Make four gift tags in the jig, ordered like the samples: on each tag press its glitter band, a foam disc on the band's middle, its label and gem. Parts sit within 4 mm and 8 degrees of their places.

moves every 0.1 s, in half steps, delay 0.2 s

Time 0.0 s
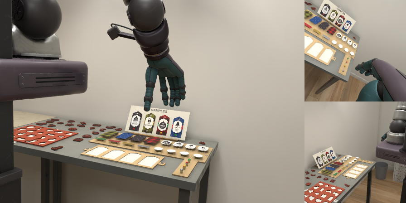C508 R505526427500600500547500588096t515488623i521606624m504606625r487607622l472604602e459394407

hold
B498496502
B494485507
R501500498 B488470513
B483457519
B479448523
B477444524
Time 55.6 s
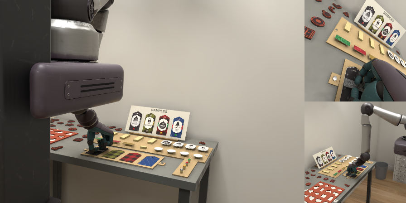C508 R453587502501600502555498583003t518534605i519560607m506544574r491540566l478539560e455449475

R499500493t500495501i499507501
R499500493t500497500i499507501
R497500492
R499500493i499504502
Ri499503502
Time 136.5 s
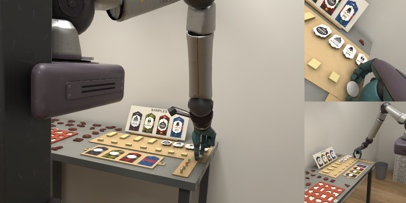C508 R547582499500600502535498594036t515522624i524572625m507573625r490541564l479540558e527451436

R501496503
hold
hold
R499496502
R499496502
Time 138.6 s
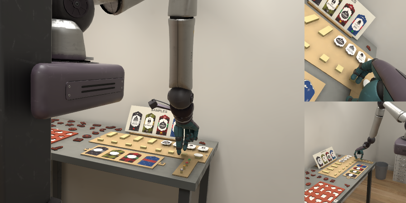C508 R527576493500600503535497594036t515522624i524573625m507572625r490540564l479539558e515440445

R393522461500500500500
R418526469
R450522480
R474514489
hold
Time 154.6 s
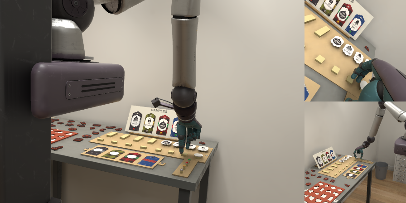C508 R534575496500600502535498594042t515518624i524575625m507576625r490540566l479539560e518440442

R549508513
hold
hold
R502498501
hold
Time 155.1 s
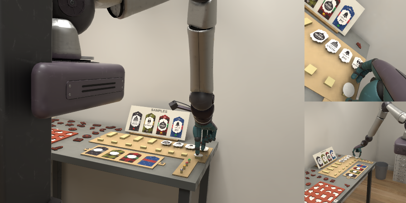C508 R547577500500600502535498594042t515518624i524575625m507576625r490540566l479539560e527448434

hold
R496512498
R497522497
R497528497
R499524497
R499516497
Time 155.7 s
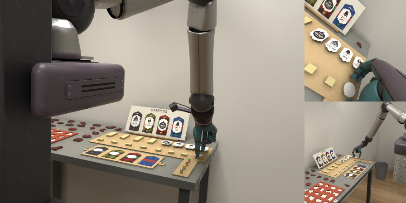C508 R547579500500600502535498594042t515518624i524575625m507576625r490540566l479539560e527449435

R499508497499500497500
hold
hold
hold
Rt500505500i500496500m500495500
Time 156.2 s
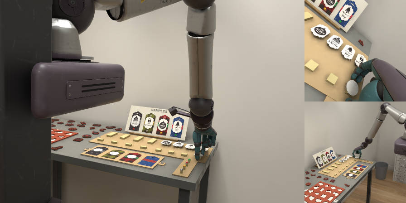C508 R547582500501600502535498594042t515518624i524575625m507576625r490540566l479539560e527452436

hold
Rm500495500
Rt501500500i500500501m499500500
Rt501500500i500501500m500499500r500500499l500500499
hold
Rm500499500r500501498
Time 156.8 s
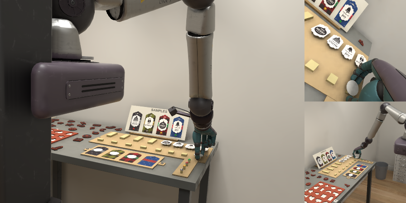C508 R547582500501600502535498594034t515523624i524572625m506571625r490540566l479539560e526451437

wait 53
R499498502
R498498504
hold
hold
Rt500502500i500497500m500499500r500499502l500500501
Rt500501500i500501500r500499501
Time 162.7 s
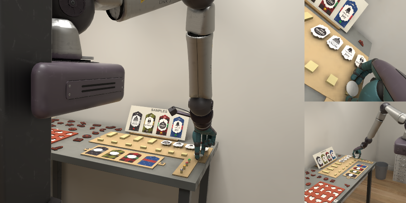C508 R547582501501600502535498594034t515522624i524572625m506570625r490541564l478539559e526452437

Rl501500500
Ri500501500m500499500r500500499
hold
Rl500501499
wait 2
Rt500502500r500501499
R499500497l500500499
Rr500501498
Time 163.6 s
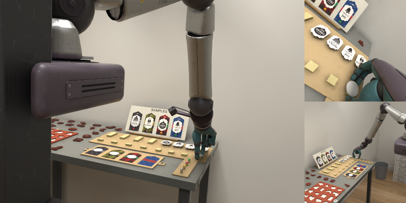C508 R547582501501600502535498594032t515523624i524572625m506569625r490541564l479540558e526452437

Rt500502500m500499500
hold
Rt500502500i500499501
Ri500499500
Rt500502499m500498499
Rt500503500i500498500
hold
R499498497i500499500m500499500
hold
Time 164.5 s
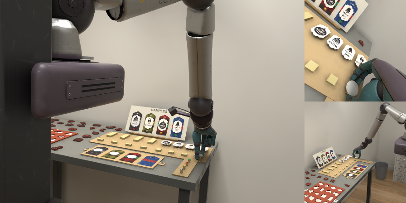C508 R547582501501600502535498594030t516524624i524570625m506568625r490541563l479540557e526452437

R497498497t499502499
R497498497
R497498497t499501500r500499501
R497496497t500501500
hold
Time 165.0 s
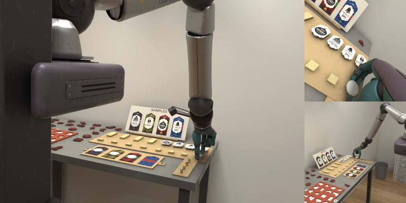C508 R547582500501600502535498594030t515524624i524570625m506568625r490541563l479540557e526451437

R500496496t501503500m500498500
hold
R500496496
Rt500502499
Rt500501499
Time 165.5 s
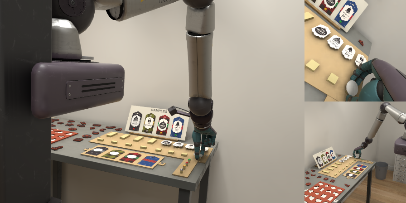C508 R547582500501600502535498594030t516525625i524570625m506568626r490540564l478540557e526451437

R499496497l500500501
R498494499
R498492499t500502500
R496492498t500503500
R496492498
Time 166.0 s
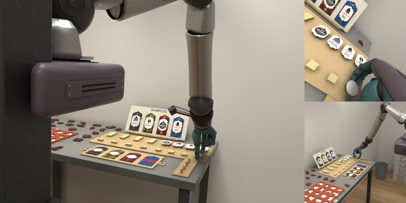C508 R547581500501600502535498594030t516524624i524570625m506568626r490540564l478540558e526450437

Rl501500499
hold
R499498497t500501499
hold
Rt499501500l500500501
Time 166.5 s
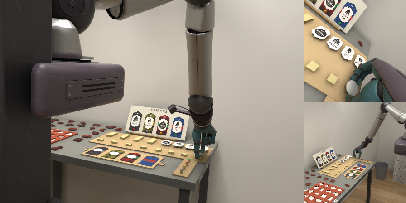C508 R547580500501600502535498594030t516525624i524570625m506568626r490540564l479540557e526449436

R496498498t500502500
R487492495t500503500
R471484491
R441478480l500500499
R411476470
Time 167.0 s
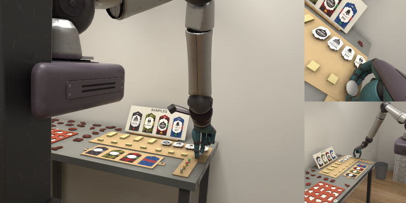C508 R546580499501600502535498594030t515524624i524570625m506568626r490540564l479540558e526449437

R388480463t500502500
R378486459500500500500
R375494458t500501500
R375502456l500500501
R375512456
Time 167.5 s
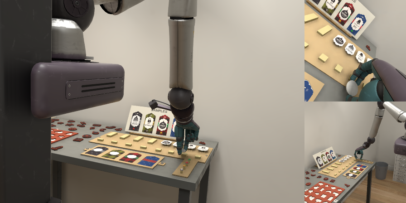C508 R528576494501600502535497594030t515524625i524570625m506568626r490540564l479540557e516440444

R381520458r500500501
R401524466
R431524474
R461518484
hold
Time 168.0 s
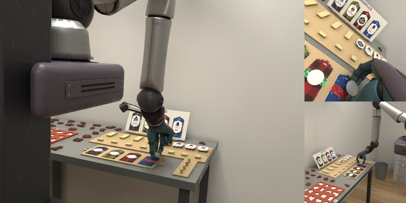C508 R505579486501600502535498594030t515524625i524570625m506568626r490540565l478540558e504440455

hold
hold
hold
R501502498m500499499
R502504496t500501500m500499500
R502506496501500503500m500499500
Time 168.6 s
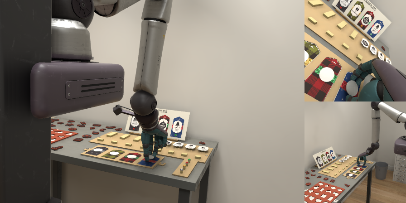C508 R502581485501600502535498594030t515524625i524570625m506568626r490540565l478540558e502443458

R502504496t500499500i500501500m500501500
Rt500497500i500504500m500503500
R501500498500500500500t500496500m500504500
Ri500501500
hold
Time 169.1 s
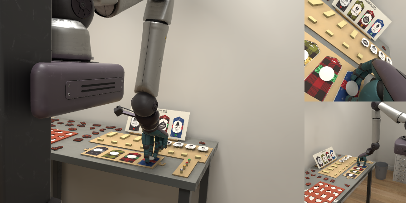C508 R502582485500600502535498594034t515522625i524572625m506570626r490540565l478540558e503444458

Rt500498500
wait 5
R502500496
hold
Rt501500500
hold
hold
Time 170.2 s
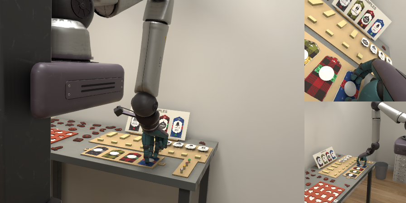C508 R502582484500600502535498594038t516519625i524572625m506572626r490540565l478540558e503444458

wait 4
Rt499500500
hold
hold
R499490502503500499500
R501484507505500498500
R505482526508500497500m500502500
R509488542508500497500r500500501l500500501
R509496541508500497500t500501500i500501500
R507502526m500500499
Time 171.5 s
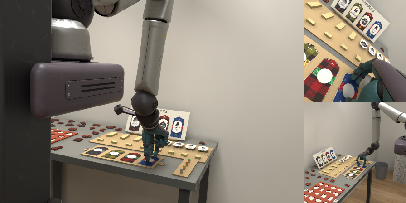C508 R503580486501600505535495594039t515519625i524572625m506573626r490540565l478540558e503443457

R503506508
R502510501
R501514498
R501516498
hold
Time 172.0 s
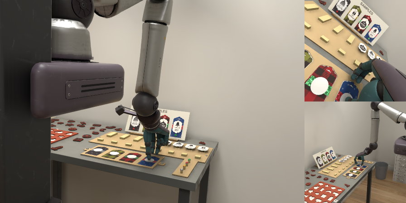C508 R504581491503600507535492593039t515520625i524573625m506573625r490540566l478540559e502444458

hold
hold
R501502498
R500488500
R503468510
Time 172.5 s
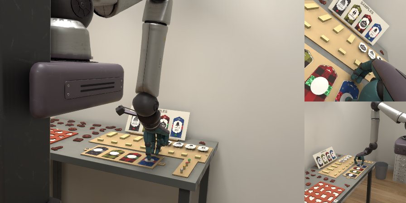C508 R504581491502600506535493593039t515520624i524573625m506573625r490540566l478540559e502444458

R507450525
R516442550
R522448567
R521464560
hold
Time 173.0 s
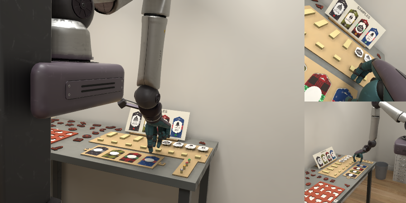C508 R505574496502600507535492593038t515520624i524573625m506573625r490540566l478540559e501439457

R505490513
hold
hold
hold
Rt500499500i500502501m500499500
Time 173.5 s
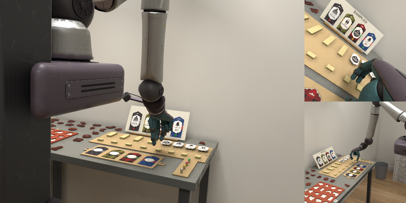C508 R507571502503600507535492593038t515520624i524573625m506573625r490540566l478540559e499435456

Rt499492501i498510502m499491496
Rt500481501i496521501m499478480
Rt500474500i493525499m500472461
Rt500475497i494521497m501481456
Ri495512497m501493472
Rt500493498
Rm500500497
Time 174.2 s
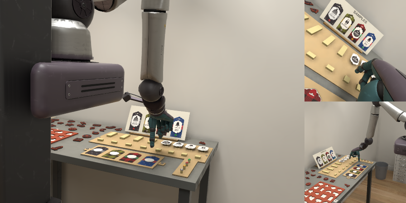C508 R508571502503600507535492593063t515494625i518601625m506544587r490540566l478540559e499435456

Rm500500498
R500500500500506500500t500516501i500489501
R502500505499514502500t500512502
R505504515499526502500t500512500i500487500
R509506525499538502500t501508495i500487489
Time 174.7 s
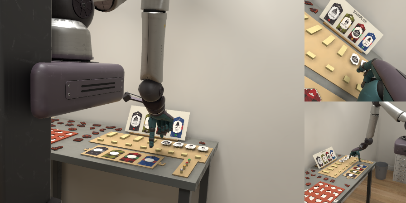C508 R508571502503600507536492593061t515496625i515599625m506544574r490540566l478540559e499435456

R511508532499546502500t500511489i500486484
R513508538499550502500t501512483i501489484
R513508538499550502500t500510486i500497492
R513510538499550502500t500505492i501497497
R513510538497550501500t499500499i500500499
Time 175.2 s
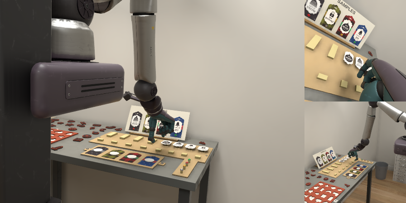C508 R510573508502600506560494580033t516513611i516578609m506544574r490540566l478540559e489437463

R513510538497552501500t500504499i501494499m500500499r500500499l501500500e380538546
R511510532497548501500t500501499i500500501m500499500r500500501e373544541
R508508527500540500500t501505499i501496500m500500499r500500499e372548534
R506504522502530501500t501500500i500501500m500500501r500500501e381550527
R507500520502526501500e399548519
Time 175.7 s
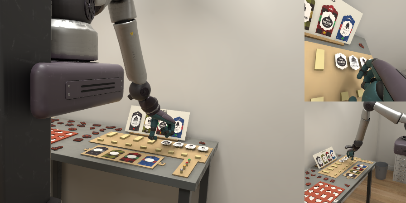C508 R512575515503600503583496556026t516518606i516575608m506543574r490540566l479540559e468442471

R505502524502524501500e439538512
R508506529502532501500
R509510532501540503500
R513510531498548504500
R515510532498550504500
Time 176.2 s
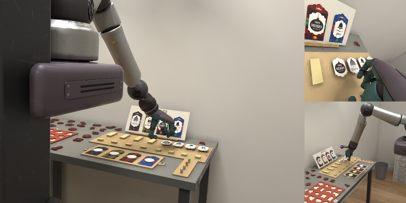C508 R513576521503600504592496539026t517519607i517575607m506544575r490540566l479540559e452450475

R512510533498552504500
R512512535498552504500
R514512536498552504500
R514514536498550504500
R514514536498550504500
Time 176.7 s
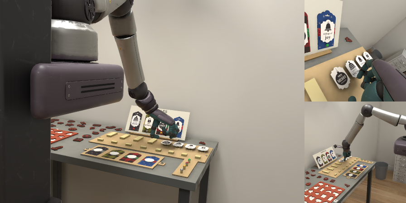C508 R516579528502600502600498506026t517519607i517575607m506544575r490540566l479540559e469453475

R512514533498550504500
R510512528498546504500
R508510518499538502500
R504504510
R503502503500512500500
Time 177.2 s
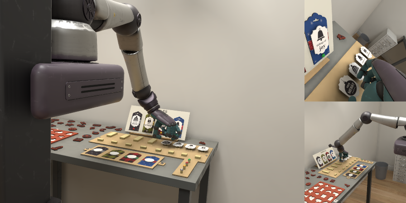C508 R518581535500600500596500472026t517519607i517575607m506544575r490540566l479540559e476468476

hold
hold
hold
hold
R502508496
R502516496
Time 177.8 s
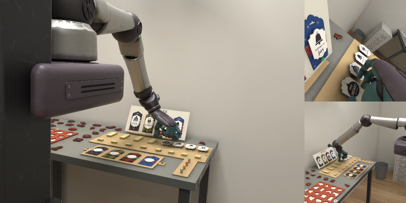C508 R519582536500600500594500465026t517519607i517575607m506544575r490540566l479540559e477474476

R502520496
R502516496502502501500
R501510498
R502506496
R501504498500500500500
